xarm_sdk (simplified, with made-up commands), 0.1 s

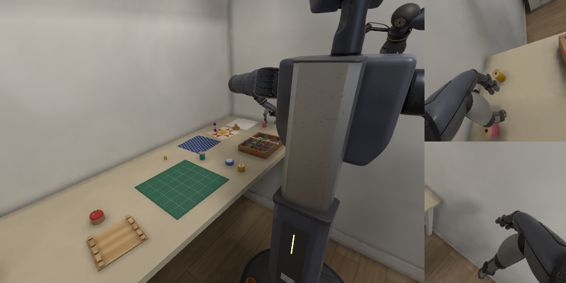R 501 -60 402, 0 0 -100, 99 15 0, 96, tips 15 -12 123, 21 106 124, 4 106 125, -13 107 122, -28 104 102. L 577 456 66, -1 0 -100, -49 87 0, 42, tips 16 -18 124, 23 -75 125, 6 -76 126, -10 -40 66, -21 -39 60. Base. Camera -635 -127 542, 66 62 -42, 66 -75 -6
right.set_servo_cartesian([500.5, -59.5, 401.8, 180.0, 0.2, 98.7])
right.set_gripper_position(850)
right.move_thumb(15.0, -12.1, 123.1)
right.move_index(21.1, 105.7, 124.2)
right.move_middle(4.0, 106.3, 125.3)
right.move_ring(-12.5, 106.7, 121.6)
right.move_little(-28.1, 104.4, 102.2)
left.set_servo_cartesian([576.8, 455.9, 66.4, 179.9, -0.5, -150.4])
left.set_gripper_position(372)
left.move_thumb(15.5, -18.3, 124.4)
left.move_index(23.5, -74.8, 125.1)
left.move_middle(6.1, -75.7, 125.6)
left.move_ring(-9.8, -39.9, 65.8)
left.move_little(-21.5, -39.2, 59.7)
base.move(0.0, 0.0, 0.0)

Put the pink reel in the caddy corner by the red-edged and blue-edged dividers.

right.set_servo_cartesian([500.3, -59.6, 401.9, 180.0, 0.2, 98.7])
right.move_thumb(14.9, -12.0, 123.1)
left.set_servo_cartesian([576.5, 456.1, 66.8, 179.9, -0.4, -150.5])
left.set_gripper_position(369)
left.move_thumb(15.6, -18.4, 124.4)
left.move_index(23.4, -75.0, 125.2)
left.move_middle(6.1, -75.7, 125.5)
left.move_ring(-9.9, -39.9, 65.4)
left.move_little(-20.8, -38.9, 59.1)
